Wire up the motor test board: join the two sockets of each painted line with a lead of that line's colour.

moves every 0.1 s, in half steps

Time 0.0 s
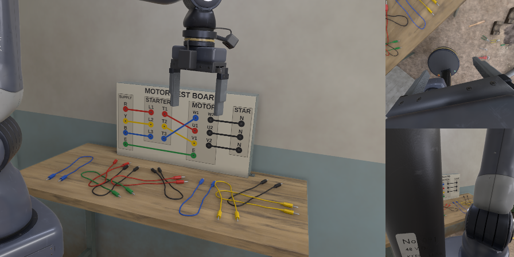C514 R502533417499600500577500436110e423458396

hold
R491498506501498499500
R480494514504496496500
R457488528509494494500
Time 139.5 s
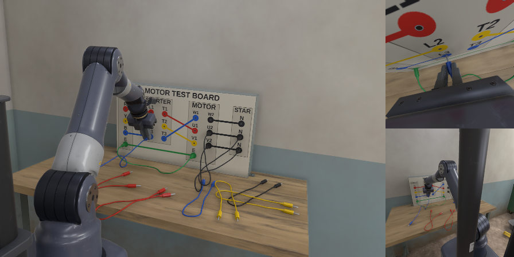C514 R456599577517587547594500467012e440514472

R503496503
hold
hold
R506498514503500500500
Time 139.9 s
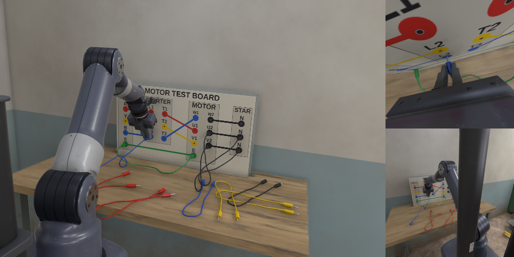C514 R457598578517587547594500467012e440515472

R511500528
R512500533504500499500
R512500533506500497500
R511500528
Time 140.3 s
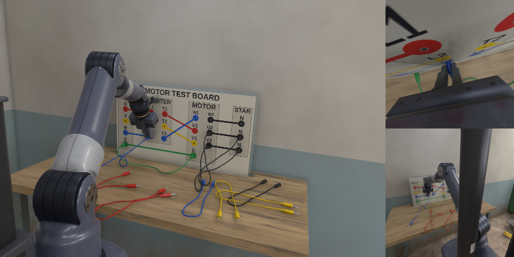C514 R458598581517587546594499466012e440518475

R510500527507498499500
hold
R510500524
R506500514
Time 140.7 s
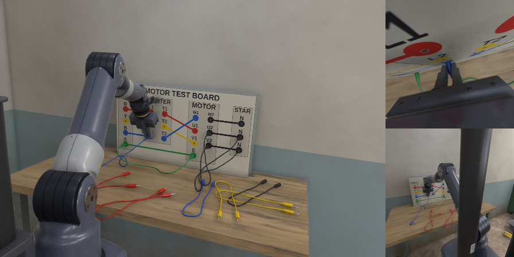C514 R458598581517587546594499467012e440518476

R503498503507500499500
R501498501
hold
hold
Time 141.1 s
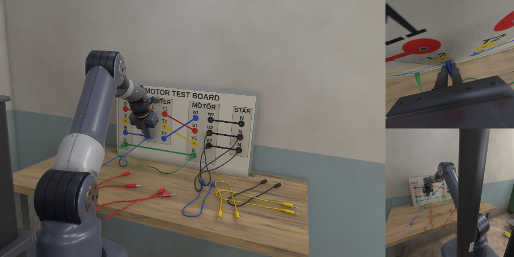C514 R458599581517587547594500467012e440517475

R503498500501500499516
R501496499
R499492490
R496482484
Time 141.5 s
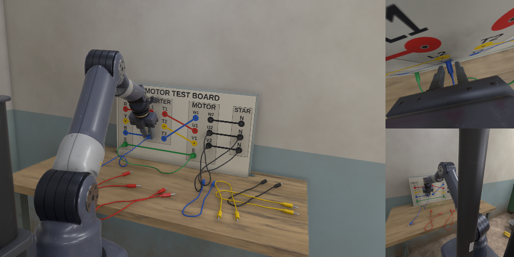C514 R457597580517587547594499467028e440516474

R493468479501498501500
R489460474501494501500
R482466473500486500500
R475478474500478500500
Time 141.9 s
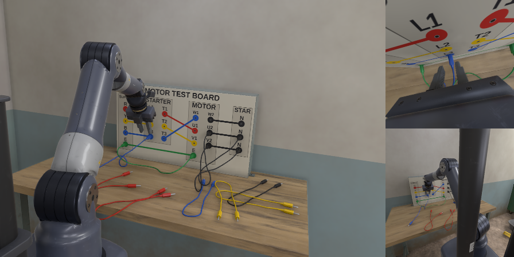C514 R454591575513586549597500474028e439511468

R469490477500470500500
R466496480500466500500
R465502481499464501500
R465502481500462500500
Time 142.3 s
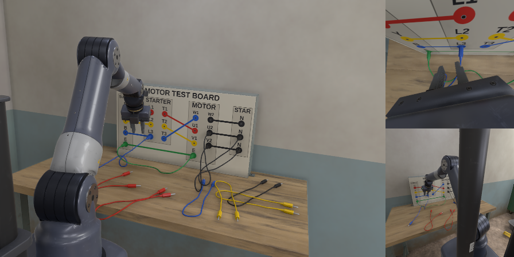C514 R447590571500587550600500500028e439508463

R466502480500462500500
R466502480500462500500
R466504477500462500500
R465504478500462500500
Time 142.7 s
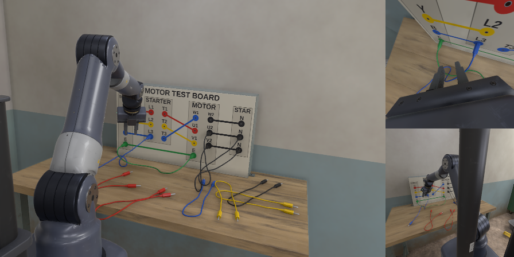C514 R439591567486586548596500528028e439507461

R465504478499464501500
R465506478499464501500
R468506478500462500500
R468506478500462500500
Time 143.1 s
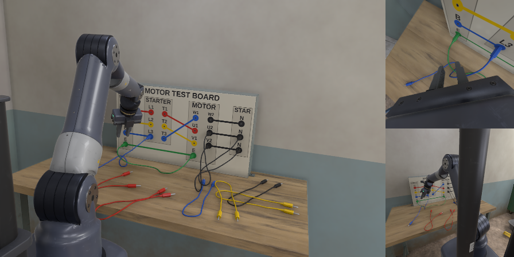C514 R431593563473587542585500553028e439507461

R466506477500462500500
R465506476500462500500
R466506477500462500500
R466508477500462500500
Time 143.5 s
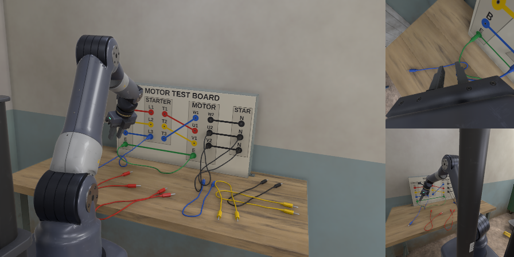C514 R424595558463587533566500575028e439507462

R468508476500464500500
R468506476500464500500
R469506477499464501500
R469508477499462501500
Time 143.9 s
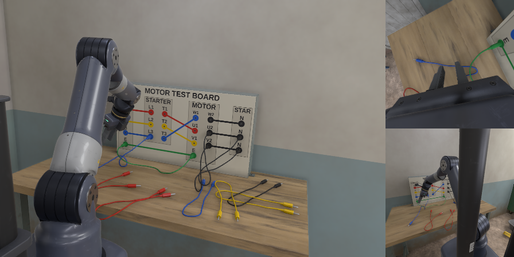C514 R417596553455587521543501590028e438509464

R468510476500462500500
R468508476500464500500
R469508474500464500500
R471510476500464500500
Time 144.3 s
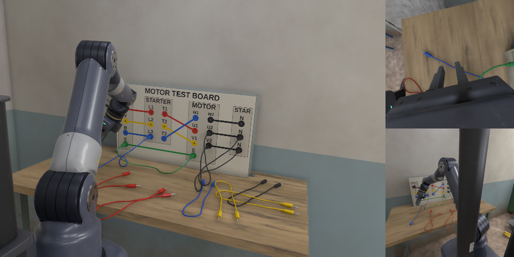C514 R409599548451587507516501599028e436511467

R471510476500462500500
R471508476500462500500
R471510476500464500500
R472510474500464500500
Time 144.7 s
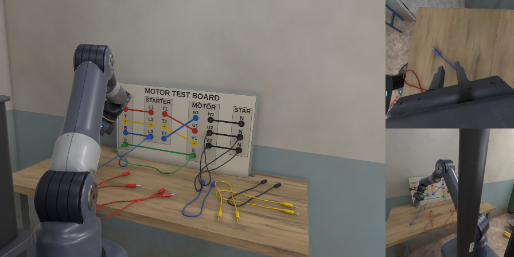C514 R403601543451587493488501599028e434513470

R472510474500462500500
R472510477500464500500
R472512477500464500500
R473512476500464500500
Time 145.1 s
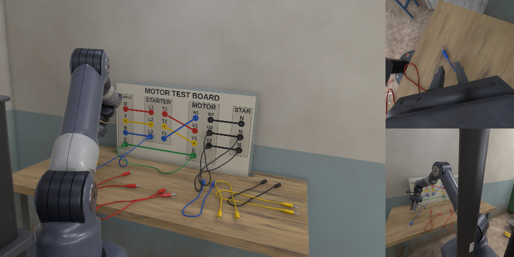C514 R396604539455587480461501592028e430516474

R475510477499466501500
R476508479501468501500
R483508483500476500500
R490504487500484500500
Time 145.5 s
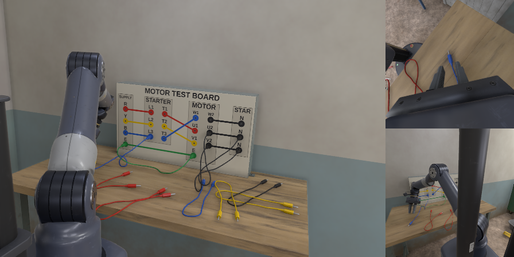C514 R392606535460587470442501582028e426519476

R497500494500492500500
hold
hold
hold
R493512493500502500500
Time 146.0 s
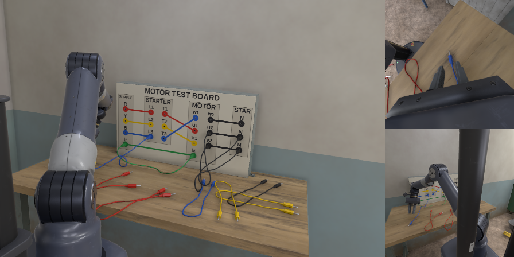C514 R391606534460587469440501580028e425519476

R486528486
R476548479500504500500
R473562476
R480562480501504501500
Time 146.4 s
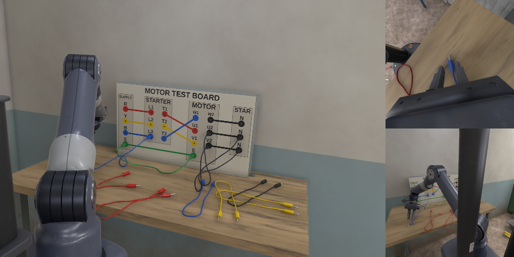C514 R386618530460587470442501582028e423520477

R490550490
R499534496
R500522497
R501506499
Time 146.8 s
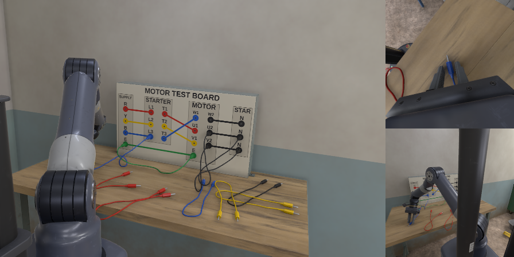C514 R385625529459587471443501582028e422523480

hold
hold
R503498497500500500472
hold
hold
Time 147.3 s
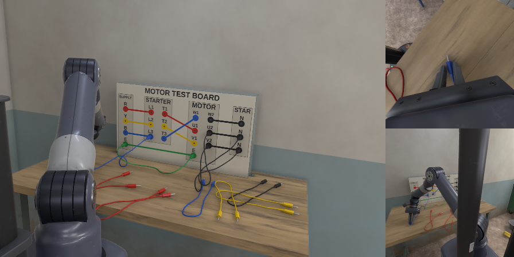C514 R385625529459587471443501582014e422523480

hold
hold
hold
R501494499
R501484499
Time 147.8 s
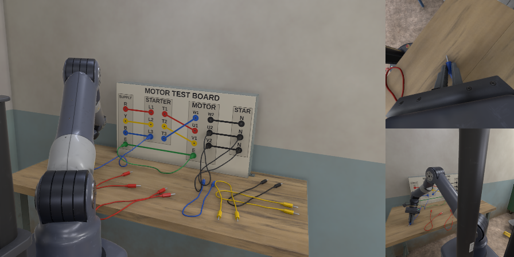C514 R385625529459587471443501582012e422523480

R500468500500502500500
R501454501500504500500
R506450506500510500500
R508454514500520500500
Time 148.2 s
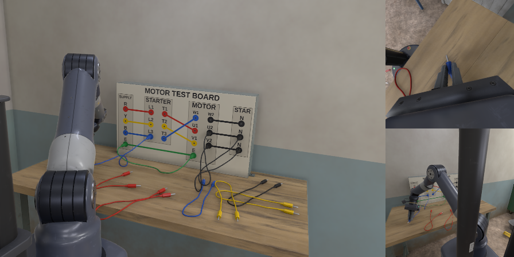C514 R386616530458587473446501584012e423519476

R508464520500528500500
R511470526500534500500
R514474528500538500500
R514474528500540500500
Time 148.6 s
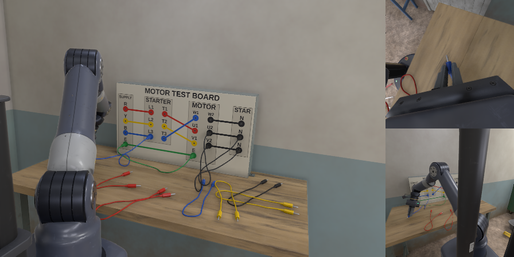C514 R388610536453587483468501595012e426516473

R512474530501540501500
R512476527501538501500
R515476527500538500500
R515478527500538500500
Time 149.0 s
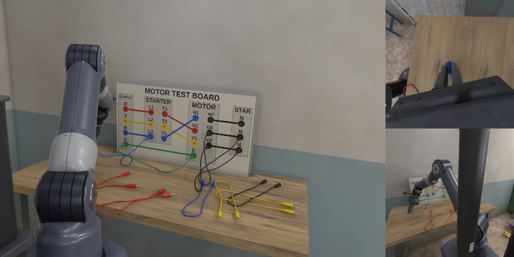C514 R391605543450587498498501600012e428513470

R515478530500538500500
R514478528501538499500
R515478527501538499500
R515478527500538500500
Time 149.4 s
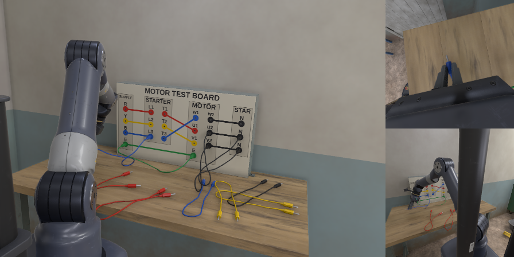C514 R394601549452587513527501596012e429511467

R517478528500538500500
R518480530500540500500
R517480528501540501500
R518480527503538500500
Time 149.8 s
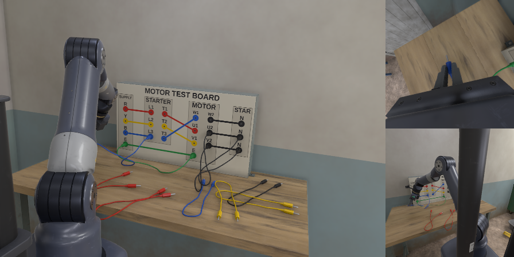C514 R397596556458587526554501584012e429509464

R518482527501538499500
R518484527500538500500
R517484526500538500500
R518482527500538500500
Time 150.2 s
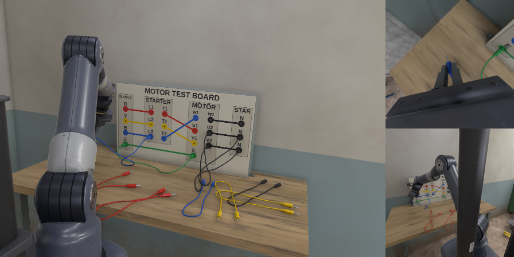C514 R401593562468587537576500565012e429508463

R518482527500538500500
R520484526500538500500
R520486526500540500500
R518486524500538500500
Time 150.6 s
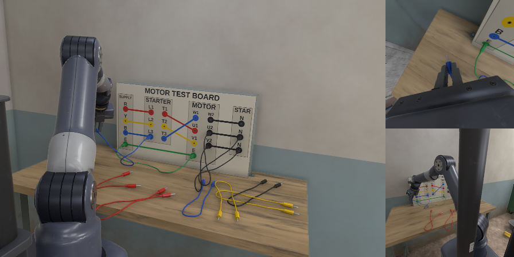C514 R405590569480587545591500541012e427509464

R518488524500538500500
R520488526500538500500
R521488524500538500500
R520488523501540499500
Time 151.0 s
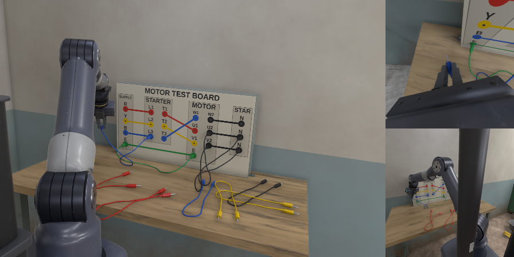C514 R409588575494587548599500513012e426510466

R520490523501540499500
R520490523501538501500
R521494521501538501500
R520494520500536500500
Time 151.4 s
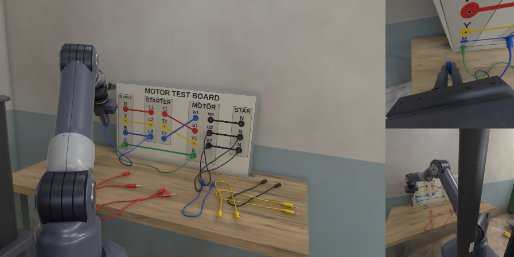C514 R413586580508587549599500484012e423514470

R514494517500530500500
R511496511500522500500
R507498504500512500500
hold
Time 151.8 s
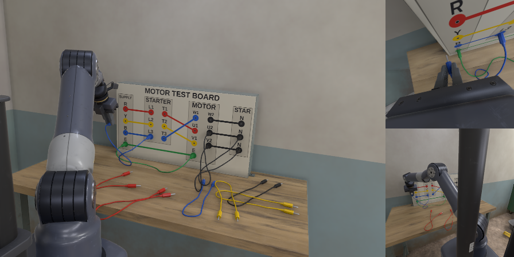C514 R415586583517587546594499467012e422518474

hold
hold
R511508497
R523524497
R535542499
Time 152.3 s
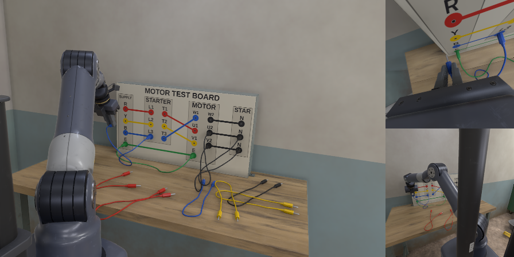C514 R417588583517587546594499467012e423518475

R542552500
R538544505
R531528512
R520512517
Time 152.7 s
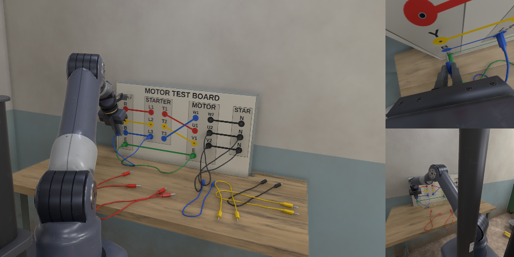C514 R425598585517587546594500467012e426520478

R513504519
R507498513
R506498509
R504498507
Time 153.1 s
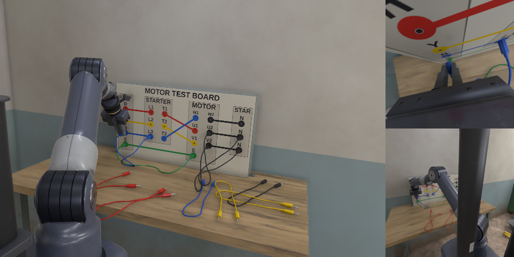C514 R427598588516587546594500467012e427523480

R501498501
hold
hold
R507498516503500500500
R511500528504500499500
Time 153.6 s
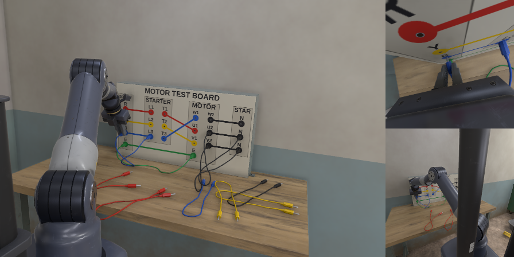C514 R427598589517587546594500467012e427524481

R514500534504500499500
R515500536507500499500
R511500528507500499500
R511500528507500499500
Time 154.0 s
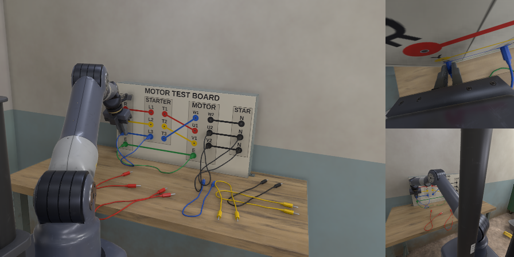C514 R428599591517588545594499467012e427527484

hold
R511502526510498499500
R507500516
R504500504507500499500
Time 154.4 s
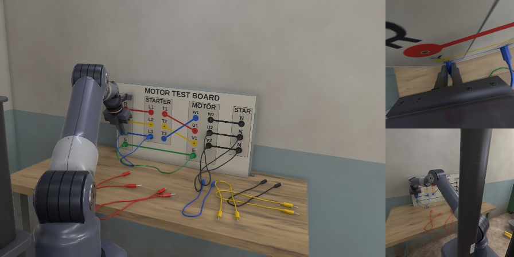C514 R428598592516588545594499467012e427527484

R503500503
hold
hold
R504498501503500500516
